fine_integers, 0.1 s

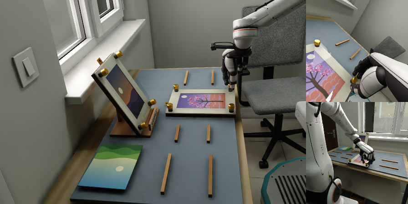R 469 -84 71, -1 3 -100, 8 -100 -3, 26, tips 21 42 177, 34 90 178, 9 90 178, -14 57 93, -30 55 84. Base. Camera 647 1109 632, 12 -88 -47, -99 -8 -10
46874,-8385,7138,-31131,-1179,96,2649,2150,4242,17665,3398,9023,17781,916,9019,17782,-1376,5660,9317,-3046,5545,8421,0,0,0

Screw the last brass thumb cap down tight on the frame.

46766,-8445,7306,-30249,-7638,54,2632,2160,4229,17666,3406,9015,17780,940,9049,17780,-1416,5742,9367,-3011,5536,8368,6,8,1
